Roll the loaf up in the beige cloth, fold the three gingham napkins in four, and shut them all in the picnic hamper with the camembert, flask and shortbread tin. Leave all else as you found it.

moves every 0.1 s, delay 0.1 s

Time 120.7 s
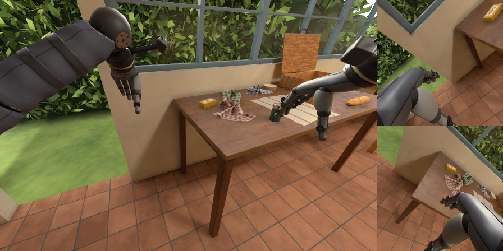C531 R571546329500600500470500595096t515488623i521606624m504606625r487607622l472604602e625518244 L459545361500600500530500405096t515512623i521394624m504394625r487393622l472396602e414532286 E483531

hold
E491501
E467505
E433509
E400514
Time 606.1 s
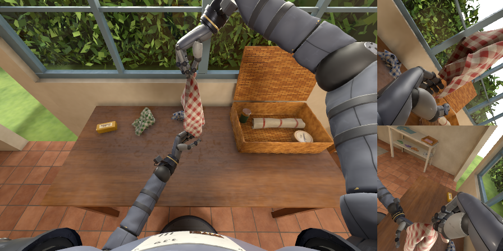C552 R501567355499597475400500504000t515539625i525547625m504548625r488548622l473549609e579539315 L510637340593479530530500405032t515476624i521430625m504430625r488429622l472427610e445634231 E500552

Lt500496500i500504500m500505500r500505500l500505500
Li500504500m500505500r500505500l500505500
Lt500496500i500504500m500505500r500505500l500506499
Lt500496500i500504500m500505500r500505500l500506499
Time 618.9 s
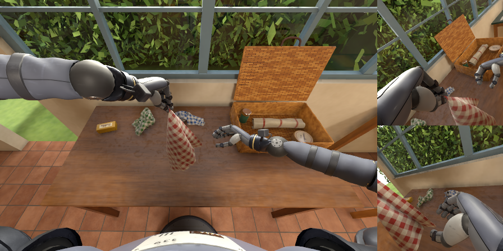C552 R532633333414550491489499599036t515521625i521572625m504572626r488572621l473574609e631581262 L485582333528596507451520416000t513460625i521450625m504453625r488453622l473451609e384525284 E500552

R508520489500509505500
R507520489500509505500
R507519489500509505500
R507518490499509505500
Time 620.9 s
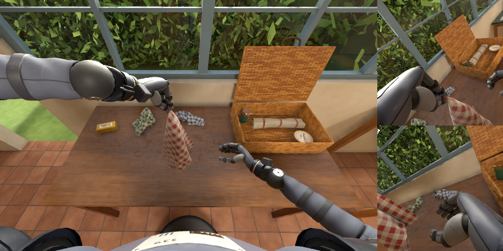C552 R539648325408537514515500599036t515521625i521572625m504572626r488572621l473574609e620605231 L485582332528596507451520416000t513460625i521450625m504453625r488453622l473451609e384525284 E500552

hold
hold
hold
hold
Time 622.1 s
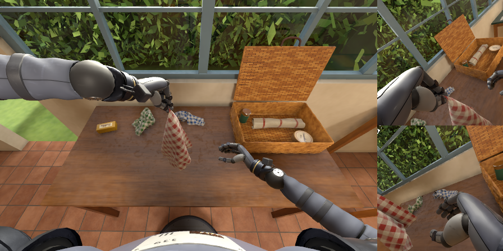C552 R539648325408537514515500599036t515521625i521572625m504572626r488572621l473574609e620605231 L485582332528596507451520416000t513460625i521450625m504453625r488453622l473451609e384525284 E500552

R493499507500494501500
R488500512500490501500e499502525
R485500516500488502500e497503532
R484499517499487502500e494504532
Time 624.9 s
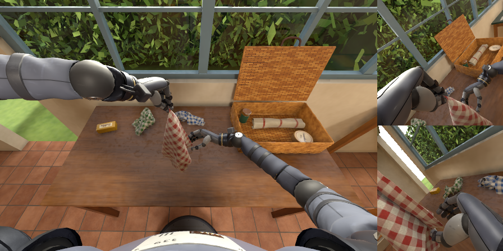C552 R504651339415528456454499589036t515521625i521572625m504572626r488572621l473574609e594616273 L485582332528596507451520416000t513460625i521450625m504453625r488453622l473451609e384525284 E500552

hold
hold
hold
hold
hold
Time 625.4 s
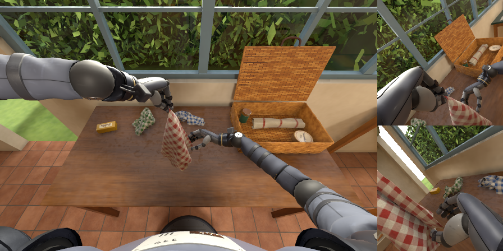C552 R504651339415528456454499589036t515521625i521572625m504572626r488572621l473574609e594616274 L485582332528596507451520416000t513460625i521450625m504453625r488453622l473451609e384525284 E500552

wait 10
Rt500502500i500499500m500499500l500499500
R500500498t500506500i500495500m500495500r500496500l500495500
R500501497
R500502496t500505500i500495500m500494500r500496500l500495500e503499500
Rt500505500i500495500m500494500r500496500l500495500
R500501498t500504500i500495500m500494500r500496500l500495500
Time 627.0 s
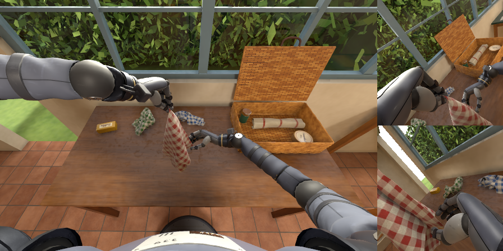C552 R504651338415528456454499589025t515527625i521567625m504566626r488568621l472569609e594616273 L485582332528596507451520416000t513460625i521450625m504453625r488453622l473451609e384525284 E500552

R500500499t500504500i500495500m500494500r500496500l500495500
Rt500505500i500495500m500494500r500496500l500495500
Rt500505500i500495500m500494500r500496500l500495500
Rt500505500i500494500m500494500r500496500l500495500
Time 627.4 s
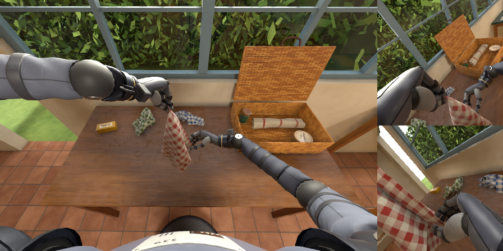C552 R504651338415528456454499589014t515532625i521561626m504559626r488564621l472564609e595616273 L485582332528596507451520416000t513460625i521450625m504453625r488453622l473451609e384525284 E500552

Rt500505500i500494500m500494500r500496500l500495500
Rt499505500i500494500m500495500r500496500l500495500
Rt499505500i500494500m500494500r500496500l500495500
Rt500506500i500493499r500496500l500495500
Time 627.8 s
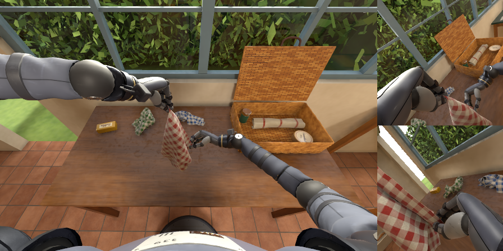C552 R504651338415528456454499589000t515538625i521554626m504551626r488558621l472556609e595616273 L485582332528596507451520416000t513460625i521450625m504453625r488453622l473451609e384525284 E500552

Rt500508499i500493498m500496499r500495500l500495500
Rt500509497m501496497r500491500l501496500
Rt501516494i499491496m501493496
Rt502522492i498487495m501492496
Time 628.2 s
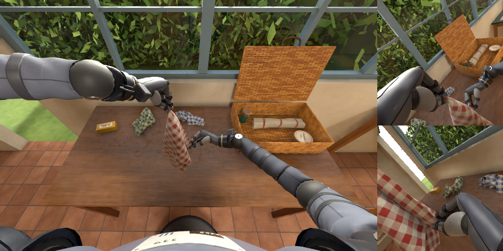C552 R504651338415528456454499589000t515538626i522552626m504550627r488552622l472550609e595616273 L485582332528596507451520416000t513460625i521450625m504453625r488453622l473451609e384525284 E500552

Rt501522491m501492496
hold
hold
Ri500487495
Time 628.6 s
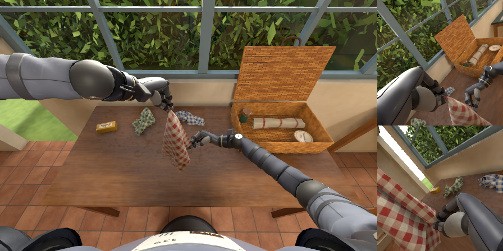C552 R504651338415528456454499589000t515539625i520552626m505548626r488547621l473549609e595616273 L485582332528596507451520416000t513460625i521450625m504453625r488453622l473451609e384525284 E500552

hold
Rt501522492
hold
hold
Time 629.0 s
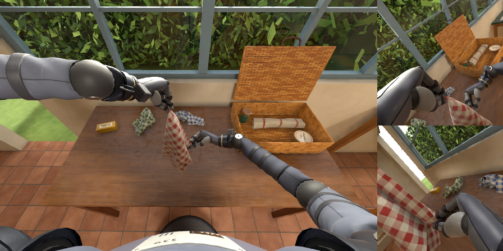C552 R504651338415528456454499589000t516539625i522551626m505548626r488547621l473549609e595616273 L485582332528596507451520416000t513460625i521450625m504453625r488453622l473451609e384525284 E500552

hold
hold
hold
hold
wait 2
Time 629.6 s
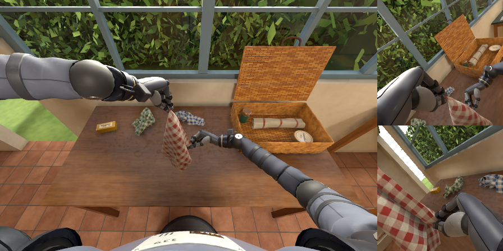C552 R504651338415528456454499589000t516540625i522552626m505549626r488547621l473549609e595616273 L485582332528596507451520416000t513460625i521450625m504453625r488453622l473451609e384525284 E500552

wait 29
R501500498500501499500 L501500502500501500500
R503499495500501497500 L502501505501502501500
R505499493501501496500 L503501507501502502500e505495504
R506499493501501496500 L503501507501502502500e506494504
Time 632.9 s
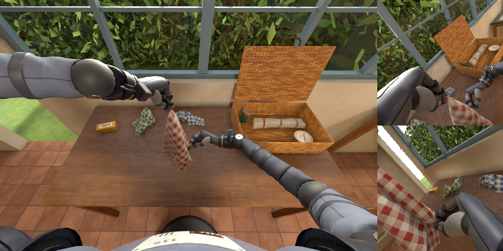C552 R504651337415530456454500589000t516540625i522551626m505549626r488547621l473549609e597615272 L486582333528596507449521416000t513460625i521450625m504453625r488453622l473451609e385524285 E500552

R506499492501502496500 L503501508501503502500e505496504
R506498492501502495500 L503502509501503502500e505497505
R506497491501502494500 L503502509502504502500e506497506
R506496492501502494500 L502502510502504502500
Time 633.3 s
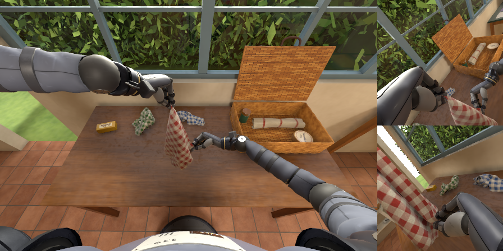C552 R507651334416536459457502590000t516540625i522552626m505549626r488547621l473549609e602612270 L487583337525597507445520419000t513460625i521450625m504453625r488453622l473451609e387522287 E500552

R506496491501502494500 L503502511501504502500
R506495490501502493500 L504502512502504503500
R507494490502502493500 L504502512502504503500
R507493490502503493500 L504503512502504503500
